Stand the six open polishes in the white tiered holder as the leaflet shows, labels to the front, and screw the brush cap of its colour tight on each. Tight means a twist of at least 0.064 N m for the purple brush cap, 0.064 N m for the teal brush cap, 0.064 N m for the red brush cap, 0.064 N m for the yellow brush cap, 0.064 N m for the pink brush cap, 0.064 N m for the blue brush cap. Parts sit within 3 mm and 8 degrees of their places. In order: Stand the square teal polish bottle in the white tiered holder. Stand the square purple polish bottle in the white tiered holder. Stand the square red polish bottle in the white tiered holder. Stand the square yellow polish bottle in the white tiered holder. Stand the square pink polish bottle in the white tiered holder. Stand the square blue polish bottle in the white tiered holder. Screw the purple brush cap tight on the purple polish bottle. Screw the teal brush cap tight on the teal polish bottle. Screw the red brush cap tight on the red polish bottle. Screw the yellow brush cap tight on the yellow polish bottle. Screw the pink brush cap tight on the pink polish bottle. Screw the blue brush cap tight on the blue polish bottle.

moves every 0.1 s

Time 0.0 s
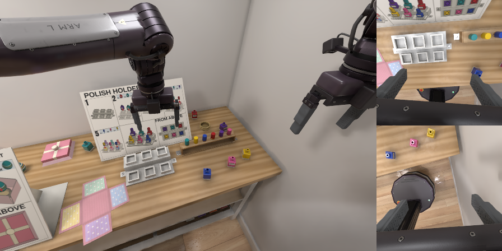C542 R576562314500600500599500515110e601494242 L476587343500600500599500514110e429513286

R499499499 L499499499500500500490
L493499499500502500500
L483500501501504499500e492494494
L469500504501508498500e486487487
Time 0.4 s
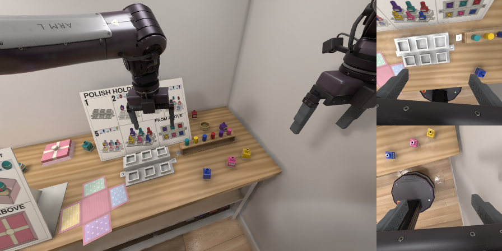C542 R576562314500600500599500515110e600494242 L471587344501600500600499510100e427512284

L455499506501512498500e482486483
L448499507502514497500e478491484
L445499508502515497500
L444499509502515498500
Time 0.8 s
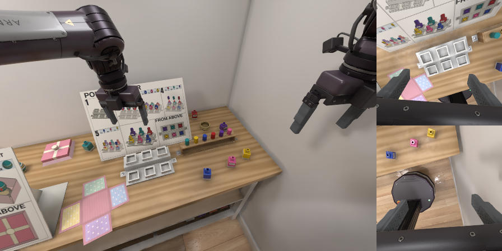C542 R576561315500600500599500515110e601494242 L448587348505600502599495488100e417508277

L445499509502515498500
L445499508503515498500
L444499508503515498500
L444500508503515498500
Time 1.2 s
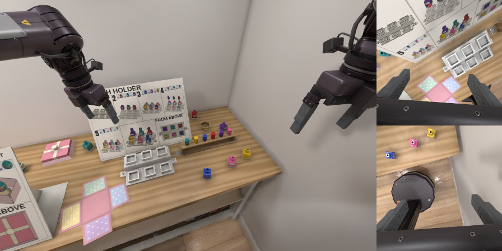C542 R576562315500600500599500515110e601494242 L424587352510599504593492465100e409509273

L445500508503515498500e492511504
L447502508503516498500e494514508
L448507508504516499500e496516511
L452514508504517499500e498520513
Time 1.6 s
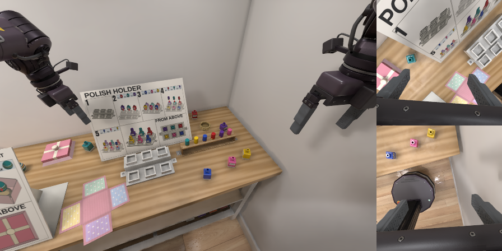C542 R576562315500600500599500515110e601494242 L400589356514599506582492443100e405514275

L457521506504518498500e497526515
L466529505505518498500e494529514
L474536504505517499500e493530511
L482540502505516499500e493533510
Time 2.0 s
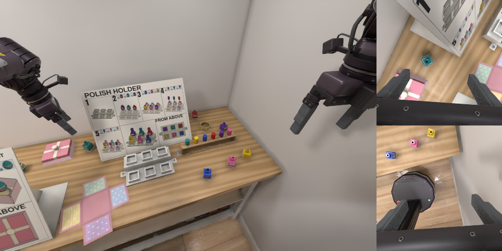C542 R576562314500600500599500515110e601494242 L386604359519598508563494423100e402526280

L490541501505514499500e492535508
L495541500504512499500e493534507
L498540499504511499500e495530505
L500535499504510500500e497525503
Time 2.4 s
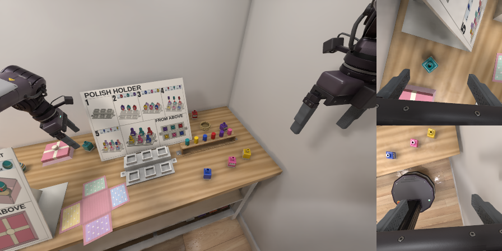C542 R576562314500600500599500515110e601494242 L384622359523597510547498412100e399540282

L501528498503508500500e499520503
L502517498502505500500
L501506498
hold
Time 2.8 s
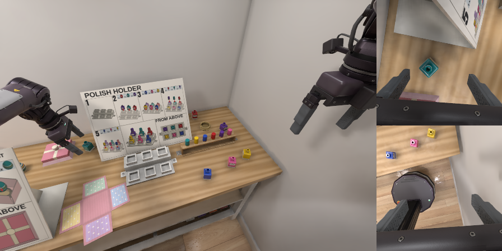C542 R576562314500600500599500515110e601494242 L384629359523597511541500409100e397545282

hold
hold
L501499499
L501499499500501500500
L501497498502508501500
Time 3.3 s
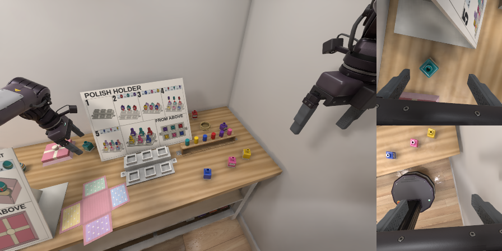C542 R576562314500600500599500515110e601494242 L384629360523597511539500408100e398545282

L500493498505517503500
L500490499509527506500e496497495
L500488500511536508460e496495495
L500488501511540509460e499493497
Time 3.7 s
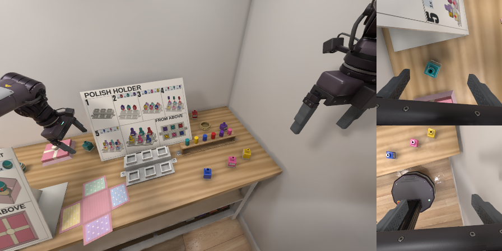C542 R576562314500600500599500515110e601494242 L384624360520597514494515401100e395542279

L501489503511542510460e499495498
L502491505510542510500e502496501
L501495507510542510463e504498503
L502500508509542511500e503504504
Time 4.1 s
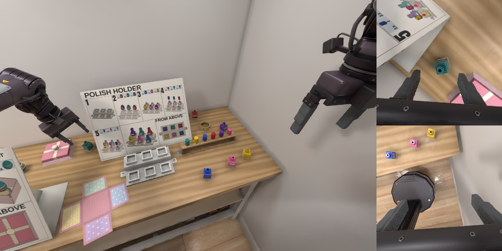C542 R576562314500600500599500515110e601494242 L384621363515597517440523424064e394540278

L501505506509542512500e502505503
L500509504509543512500e499504500
L500511502508542512500e497507499
L500512500507541512500e497507499
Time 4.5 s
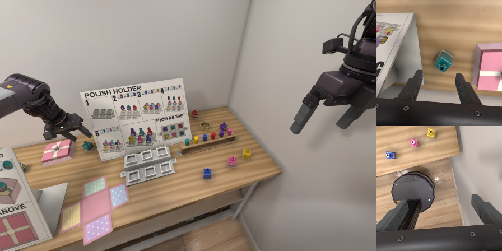C542 R576562314500600500599500515110e601494242 L384625365510597522403514480056e393542277

L500514500506538512500e497506498
L500519499505528509500e499508500
L500522499503517505500e500510502
L500521499501507503500e503511505
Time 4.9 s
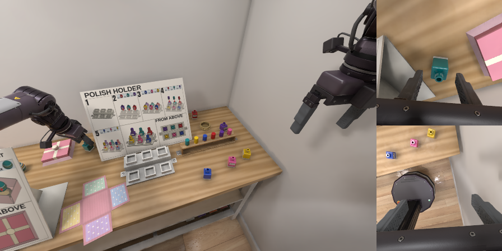C542 R576562315500600500599500515110e601494242 L384635366507597525403500525056e391545276

L500518499500502501460e504512506
L501510499500500500460
L501502499501500500460
hold
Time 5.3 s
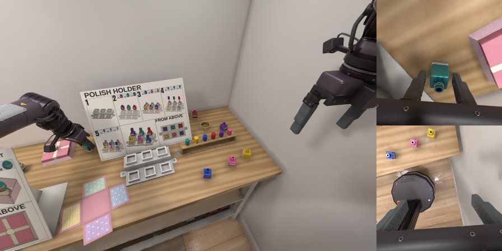C542 R576562314500600500599500515110e601494242 L384639366506597525403500526038e392547277

L500498499500499500460
L500498499500499500470
hold
hold
hold
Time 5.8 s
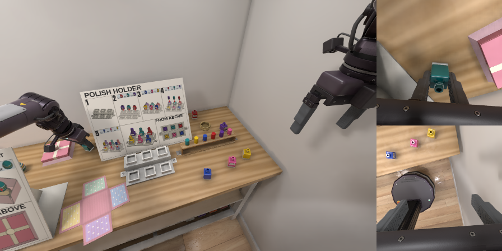C542 R576562314500600500599500515110e601494242 L384639366506597525403500525029e392547277

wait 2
L501498498
hold
L501498498
hold
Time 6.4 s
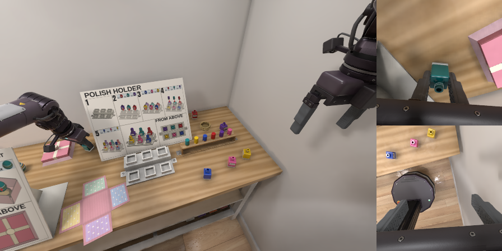C542 R576562314500600500599500515110e601494242 L384639365506597525403500525029e391547277

hold
L500498499
L500493499
L501485499
L501476498
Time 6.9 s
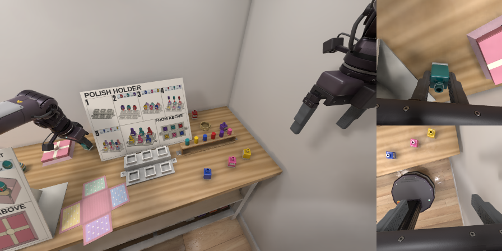C542 R576562314500600500599500515110e601494242 L384636365506597525403500525029e391545276

L501471498
L500475499
L500483499
L500490499
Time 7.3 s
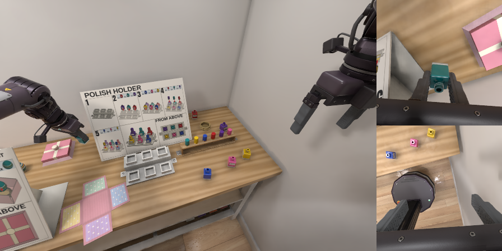C542 R576562314500600500599500515110e601494242 L384626366506597525403500525029e391541275

hold
hold
hold
R501497498 L501497498
R501491498e499490503 L501490498e503492503
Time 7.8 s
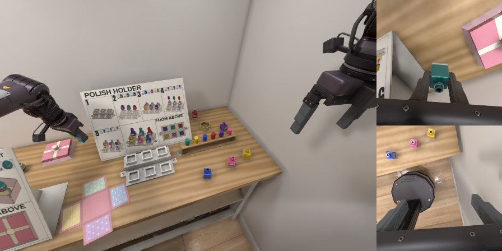C542 R576561314500600500599500515110e601494242 L384624365506597525403500525029e391540275

R500483498e500482503 L500482499e503483504
R500478498e499478503 L501476499e503479504
R501477499e497478503 L501476498e503480503
R501480499e498479504 L500480499e503482503
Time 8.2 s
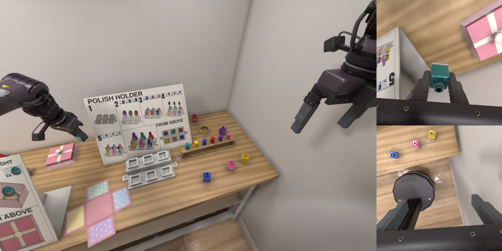C542 R576561314500600500599500515110e601492241 L384624365506597525403500525029e391538275

R500487499e501484504 L500488499e503487504
hold
hold
hold
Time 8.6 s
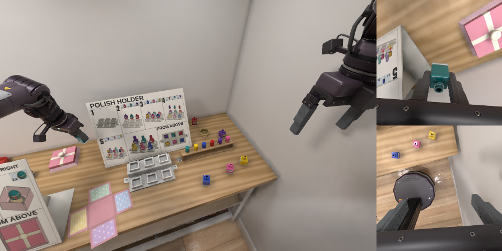C542 R576562314500600500599500515110e601494242 L384625366506597525403500525029e391540275

hold
R501499498
L503498495500497499500
L507498489498490497500
